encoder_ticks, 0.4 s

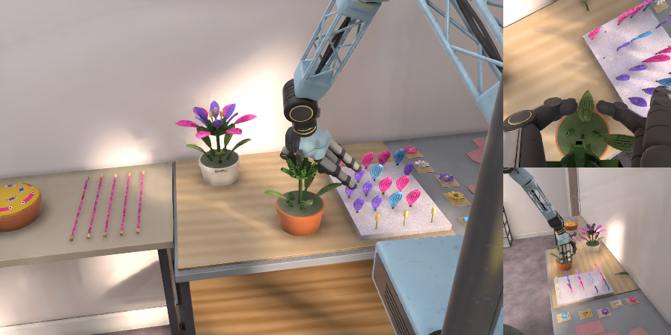R joints -17 46 10 106 -66 29 -157, 745 218 142, 36 -20 -91, -50 -86 -1, 30, tips 0 -28 158, 30 117 164, 0 25 161, -30 121 160. Torso joints 597. Camera -433 467 864, 86 -6 -51, -9 -100 -3
1850,2569,2162,3252,1297,2381,262,30,0,-28,158,30,117,164,0,25,161,-30,121,160,597

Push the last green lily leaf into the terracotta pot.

1851,2568,2163,3252,1299,2382,260,32,0,-29,158,30,123,158,0,27,161,-30,124,158,597
